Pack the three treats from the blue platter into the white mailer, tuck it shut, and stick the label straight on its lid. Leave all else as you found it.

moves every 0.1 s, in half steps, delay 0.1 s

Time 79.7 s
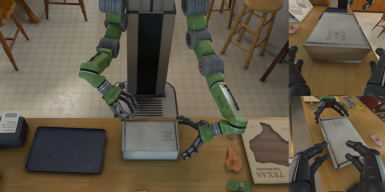C552 R489771443570560460465479409043t518471647i518529646m482529647r482470647e462763537 L548791423410543496496500600126t518593633i518407634m482409635r482591635e584752499

R396496519485506514500e478518511 L525454502500488492500m500498499
R396496519483506516500e478514509 L515448503502482489500
R394494519483506516500e477508506 L509446504503480487500
R392494520483506516500 L509444504503478487500
R394494519483506516500 L509444502502478489500
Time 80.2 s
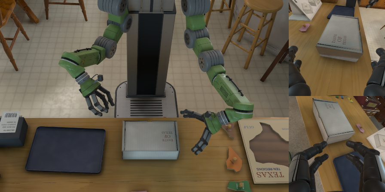C552 R462770447559561447464461415043t518470647i518529646m482530646r482470647e457766541 L553779423416552484481499598126t518594633i518407634m482406634r482593634e584752506

R396496519483506516500 L506446501502480489500
R396496519483506516500 L504460501502486491500
R394498519481506517500 L502474501501490494500
R395500523478508520500
R399504526475510523500
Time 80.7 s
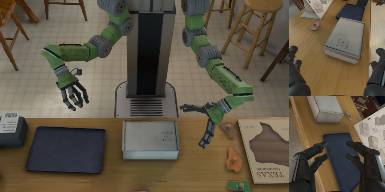C552 R433769451548559435467443425043t518470647i518529646m482530646r482470647e450767543 L555768422423558473467500594126t518594633i518407634m482406634r482593634e582750511

R402506528473510525500
R400508528474510527500 L503498503
R400506528473510525500
R402506530473510525500 L500498502
R404508529473510525500
